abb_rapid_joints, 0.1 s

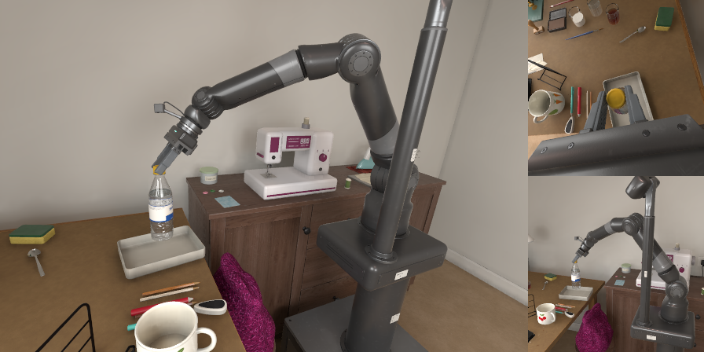R joints -96 32 -35 90 59 39 115, 231 712 276, -6 63 -78, 99 10 0, 30. Camera -538 784 516, 84 -43 -32, -43 -90 7
MoveAbsJ [-95.8,32.0,-34.8,89.8,58.7,39.2,115.2], vmax, fine, tool0;
g_MoveTo 30.4;

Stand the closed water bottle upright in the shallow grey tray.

MoveAbsJ [-95.3,32.3,-34.0,90.4,59.6,38.3,114.0], vmax, fine, tool0;
g_MoveTo 0.4;
